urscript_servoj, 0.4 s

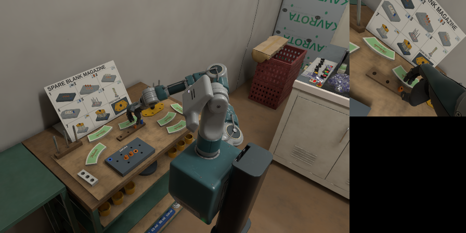R joints 114 52 -125 108 63 -52 69, 588 -192 70, 0 -1 -100, 100 -2 0, 26, tips 15 27 125, 24 67 126, 6 67 126, -10 40 66, -21 39 60. Torso joints 633. Base. Camera -206 537 936, 47 -64 -61, -78 -62 5
servoj([1.9915, 0.8990, -2.1736, 1.8777, 1.1051, -0.9139, 1.2001])
rq_move(187)
set_thumb([0.015, 0.027, 0.125])
set_index([0.024, 0.067, 0.126])
set_middle([0.006, 0.067, 0.126])
set_ring([-0.010, 0.040, 0.066])
set_little([-0.021, 0.039, 0.060])
set_torso([0.633])
set_base([0.000, 0.000, 0.0000])

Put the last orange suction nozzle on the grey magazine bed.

servoj([1.8823, 0.9090, -2.1259, 1.8673, 1.0138, -0.9064, 1.2320])
rq_move(221)
set_thumb([0.015, 0.033, 0.125])
set_index([0.024, 0.061, 0.126])
set_middle([0.006, 0.061, 0.126])
set_little([-0.021, 0.039, 0.059])
set_torso([0.635])
